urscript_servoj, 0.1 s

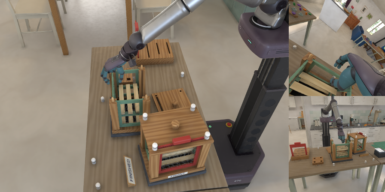R joints -14 71 -11 58 3 14 14, 779 102 1086, 2 0 -100, 100 -4 2, 40, tips 15 19 124, 23 73 126, 6 75 126, -10 40 62, -22 39 57. Torso joints 978. Base. Camera 738 1017 1915, -8 -69 -72, -99 11 0
servoj([-0.2450, 1.2385, -0.1937, 1.0125, 0.0437, 0.2457, 0.2434])
rq_move(149)
set_thumb([0.015, 0.019, 0.124])
set_index([0.023, 0.073, 0.126])
set_middle([0.006, 0.075, 0.126])
set_ring([-0.010, 0.040, 0.062])
set_little([-0.022, 0.039, 0.057])
set_torso([0.978])
set_base([0.000, 0.000, 0.0000])

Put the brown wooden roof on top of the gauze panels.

servoj([-0.4070, 1.1727, -0.3993, 1.1688, 0.1095, 0.2420, 0.4723])
rq_move(137)
set_thumb([0.015, 0.017, 0.125])
set_index([0.024, 0.076, 0.126])
set_middle([0.006, 0.076, 0.126])
set_ring([-0.010, 0.040, 0.064])
set_little([-0.022, 0.039, 0.059])
set_base([0.000, 0.000, 0.0001])
